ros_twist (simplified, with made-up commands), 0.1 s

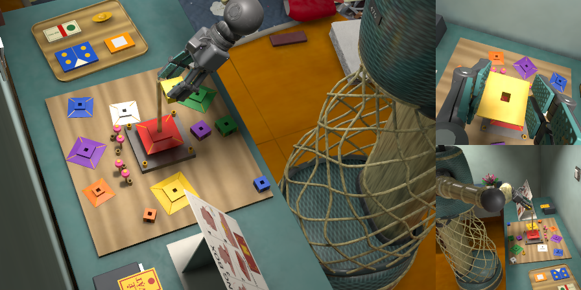R 639 -23 331, 67 12 -73, 16 -99 -1, 52. Camera 821 884 1478, -18 -52 -83, -97 22 7

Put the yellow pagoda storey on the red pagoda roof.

twist: {linear: {x: 0.071, y: -0.130, z: 0.042}, angular: {x: 0.00, y: 0.00, z: 0.00}}
gripper: {position: 0.048}
